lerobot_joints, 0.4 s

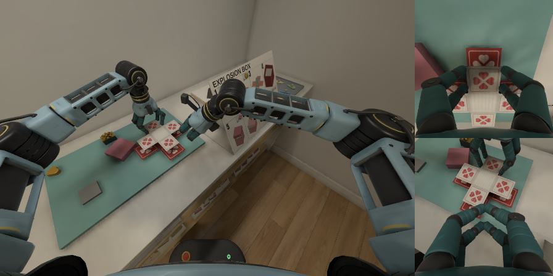R joints 87 29 -83 105 -95 56 -84, 477 77 922, 22 61 -76, 94 -33 0, 0, tips 19 -2 130, 19 7 131, -19 5 130, -19 -5 130. L joints 82 40 -75 79 -101 97 -9, 568 240 867, 5 4 -100, 70 -72 1, 56, tips 19 36 131, 19 -36 131, -19 -36 131, -19 36 131. Torso joints 583. Base. Camera 132 1 1280, 66 0 -75, 0 -100 0
{"right_j1.pos": 87.1, "right_j2.pos": 28.9, "right_j3.pos": -83.4, "right_j4.pos": 104.8, "right_j5.pos": -95.4, "right_j6.pos": 55.6, "right_j7.pos": -83.6, "right_grip.pos": 0, "right_thumb_x.pos": 18.6, "right_thumb_y.pos": -2.5, "right_thumb_z.pos": 129.9, "right_index_x.pos": 18.6, "right_index_y.pos": 6.7, "right_index_z.pos": 130.9, "right_middle_x.pos": -18.6, "right_middle_y.pos": 4.7, "right_middle_z.pos": 130.2, "right_ring_x.pos": -18.6, "right_ring_y.pos": -4.7, "right_ring_z.pos": 130.2, "left_j1.pos": 82.4, "left_j2.pos": 40.2, "left_j3.pos": -75.3, "left_j4.pos": 78.9, "left_j5.pos": -101.3, "left_j6.pos": 97.1, "left_j7.pos": -8.9, "left_grip.pos": 50, "left_thumb_x.pos": 18.6, "left_thumb_y.pos": 35.6, "left_thumb_z.pos": 130.8, "left_index_x.pos": 18.6, "left_index_y.pos": -36.4, "left_index_z.pos": 130.7, "left_middle_x.pos": -18.6, "left_middle_y.pos": -36.5, "left_middle_z.pos": 131.2, "left_ring_x.pos": -18.6, "left_ring_y.pos": 35.6, "left_ring_z.pos": 130.7, "t1.pos": 582.9, "forward.pos": 0.0, "left.pos": 0.0, "turn_left.pos": 0.0}

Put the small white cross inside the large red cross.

{"right_j1.pos": 87.1, "right_j2.pos": 28.8, "right_j3.pos": -83.4, "right_j4.pos": 104.7, "right_j5.pos": -95.3, "right_j6.pos": 55.6, "right_j7.pos": -83.7, "right_grip.pos": 0, "right_thumb_x.pos": 18.6, "right_thumb_y.pos": 22.2, "right_thumb_z.pos": 112.8, "right_index_x.pos": 18.6, "right_index_y.pos": -31.8, "right_index_z.pos": 100.3, "right_middle_x.pos": -18.6, "right_middle_y.pos": -31.4, "right_middle_z.pos": 100.6, "right_ring_x.pos": -18.6, "right_ring_y.pos": 31.4, "right_ring_z.pos": 100.6, "left_j1.pos": 81.1, "left_j2.pos": 40.1, "left_j3.pos": -76.1, "left_j4.pos": 78.5, "left_j5.pos": -102.4, "left_j6.pos": 95.4, "left_j7.pos": -9.6, "left_grip.pos": 37, "left_thumb_x.pos": 18.6, "left_thumb_y.pos": 31.6, "left_thumb_z.pos": 130.0, "left_index_x.pos": 18.6, "left_index_y.pos": -29.5, "left_index_z.pos": 130.0, "left_middle_x.pos": -18.6, "left_middle_y.pos": -30.5, "left_middle_z.pos": 130.0, "left_ring_x.pos": -18.6, "left_ring_y.pos": 28.6, "left_ring_z.pos": 130.0, "t1.pos": 582.9, "forward.pos": 0.0, "left.pos": 0.0, "turn_left.pos": 0.0}
